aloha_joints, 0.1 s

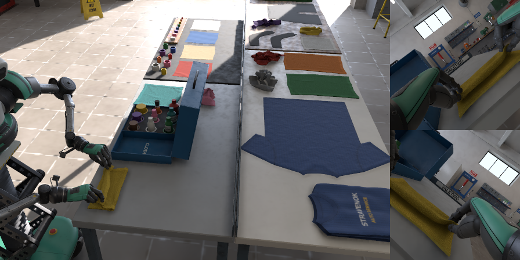R joints 39 55 -67 117 -31 -41 90, 532 -109 837, 61 18 -77, 74 23 64, 2, tips 16 36 125, 24 53 127, 8 54 127, -10 43 56, -22 42 51. L joints 56 59 -90 123 -35 -52 101, 498 104 839, 61 -17 -77, -74 22 -63, 0, tips 15 -37 125, 26 -49 125, 7 -49 126, -10 -43 56, -22 -42 51. Torso joints 236. Base. Camera 1071 -1169 2002, -10 81 -58, 99 12 0
[0.969, 1.033, -1.564, 2.149, -0.604, -0.904, 1.756, 0.00, 0.015, -0.037, 0.125, 0.026, -0.049, 0.125, 0.007, -0.049, 0.126, -0.010, -0.043, 0.056, -0.022, -0.042, 0.051, 0.681, 0.961, -1.175, 2.041, -0.547, -0.716, 1.564, 0.02, 0.016, 0.036, 0.125, 0.024, 0.053, 0.127, 0.008, 0.054, 0.127, -0.010, 0.043, 0.056, -0.022, 0.042, 0.051, 0.236, 0.000, 0.000, 0.000]

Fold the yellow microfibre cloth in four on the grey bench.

[0.964, 1.036, -1.564, 2.150, -0.615, -0.905, 1.763, 0.00, 0.018, -0.062, 0.115, 0.020, -0.037, 0.120, 0.005, -0.037, 0.119, -0.010, -0.043, 0.056, -0.021, -0.041, 0.052, 0.680, 0.960, -1.174, 2.040, -0.549, -0.717, 1.565, 0.00, 0.018, 0.062, 0.115, 0.020, 0.038, 0.121, 0.006, 0.041, 0.120, -0.010, 0.043, 0.056, -0.021, 0.042, 0.051, 0.236, 0.000, 0.000, 0.000]
